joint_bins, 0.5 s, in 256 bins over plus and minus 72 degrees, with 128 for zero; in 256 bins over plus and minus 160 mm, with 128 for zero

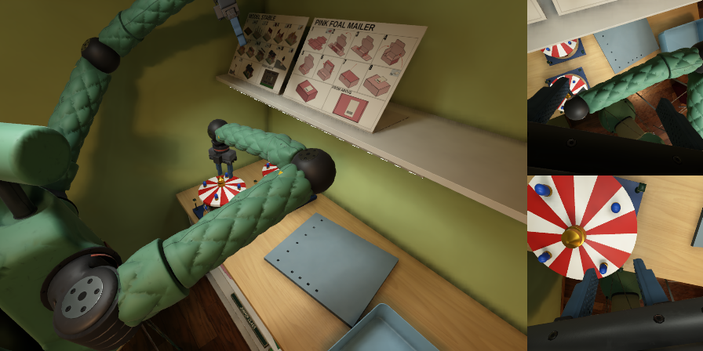R joints 105 21 -100 105 -78 81 70, 688 90 304, 0 0 -100, 21 -98 0, 46. L joints 131 22 -87 74 127 -95 18, 738 -27 829, 12 -33 -94, -71 -69 15, 110. Torso joints 724. Base. Camera 88 -685 968, 60 55 -58, 66 -75 -4

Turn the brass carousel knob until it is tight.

130 146 126 145 126 128 126 106 128 128 128 128 128 128 128 255 127 128 128 128
